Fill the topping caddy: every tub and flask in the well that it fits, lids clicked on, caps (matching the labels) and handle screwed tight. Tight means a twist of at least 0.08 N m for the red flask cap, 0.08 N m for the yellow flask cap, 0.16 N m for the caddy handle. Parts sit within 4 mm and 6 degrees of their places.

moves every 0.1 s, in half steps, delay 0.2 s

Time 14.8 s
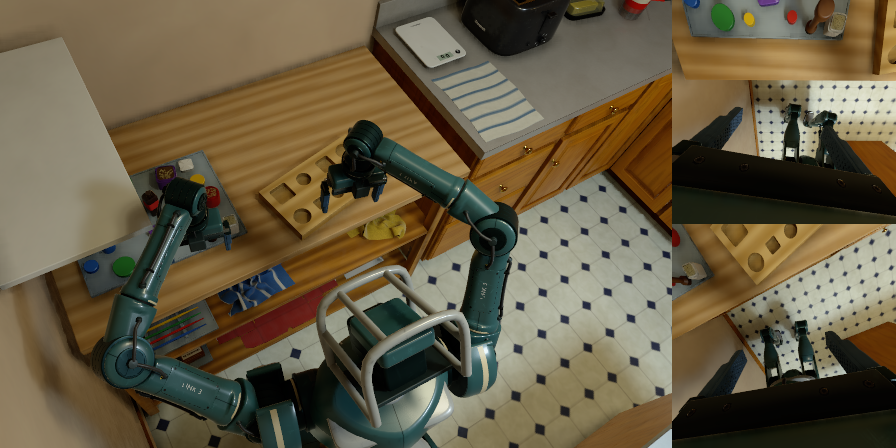C558 R535747415500600500595500531110e599707378 L453761386500600499595501531110e435726316

hold
R509512499 L512500511e500502514
R523532498e537508515 L531500530e508502536
R536552499e560520534 L549500549
R546566500e569528537 L565500562
R551570496e573534535 L571500567502500499500
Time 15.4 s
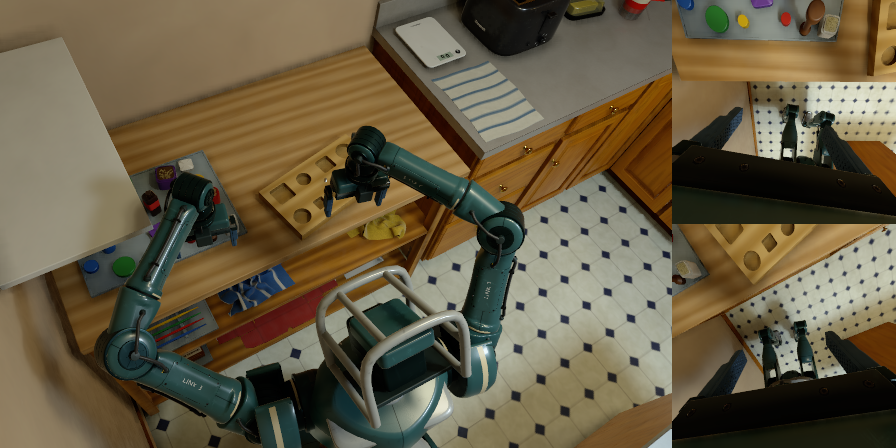C558 R538752415500600500595500531110e603708380 L457761390500600499595501531110e436726320

R551568496e566530525 L571500567
R542560498 L570500569
R532546497 L568500567
R519528499 L560502558
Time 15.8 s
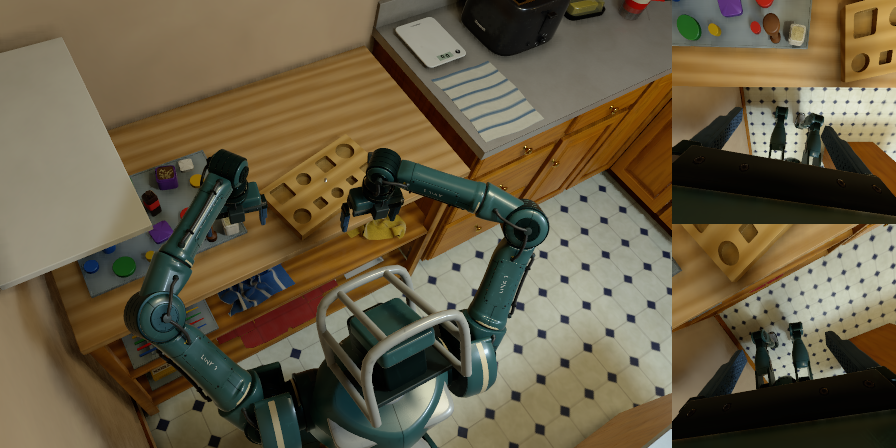C558 R549767414500600500595500531110e618715387 L473761405500600499595500531110e446721334

R507510500 L545502544
L525500526
L510500510
hold
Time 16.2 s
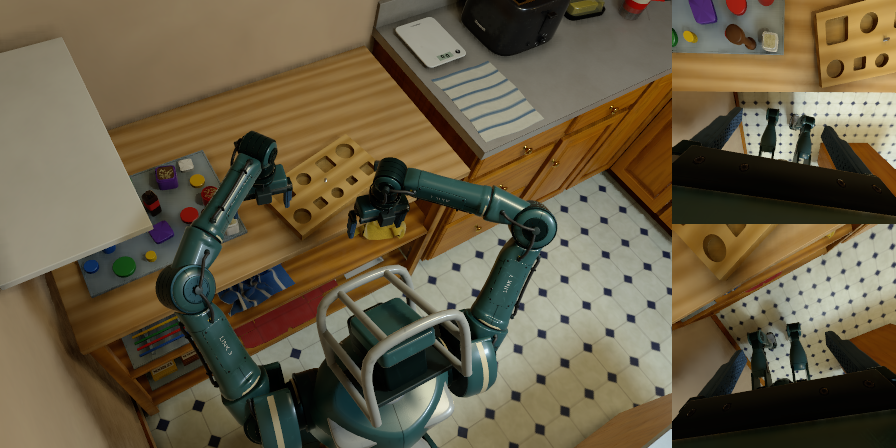C558 R552772414500600500595500531110e623717388 L485761417500600499595500531110e457721348

R500500500
hold
B500501497
B501502491
B502505481
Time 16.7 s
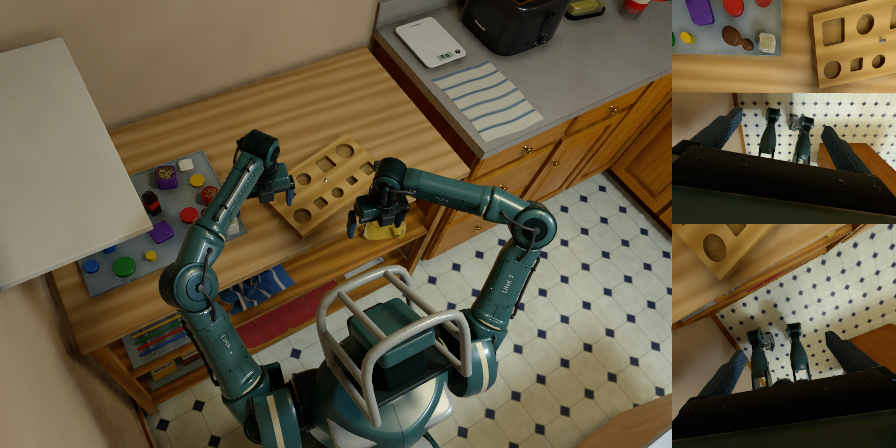C558 R552772414500600500595500531110e623717388 L485761417500600500595500531110e458722349

B504508471
L500500500 B505510462
B506512455
B507513447
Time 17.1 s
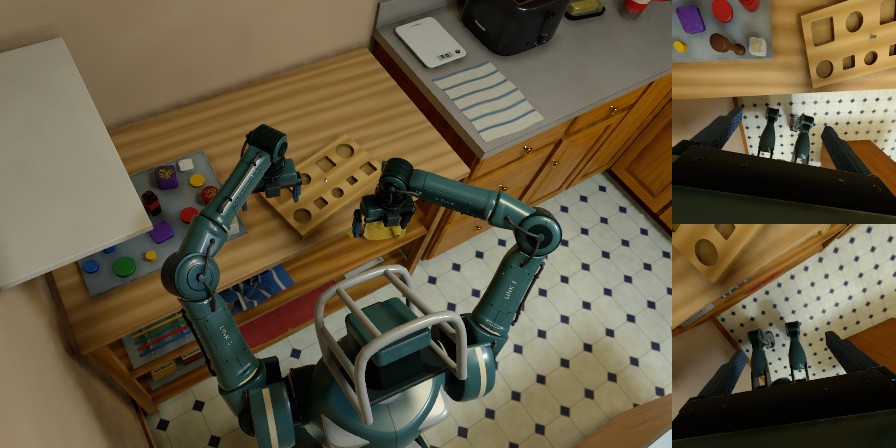C558 R555772414500600500596500526110e625717384 L489761421500600500597500526110e458722354

B508515440
B508517434
B509518430
R499500498502500499500 B510519425
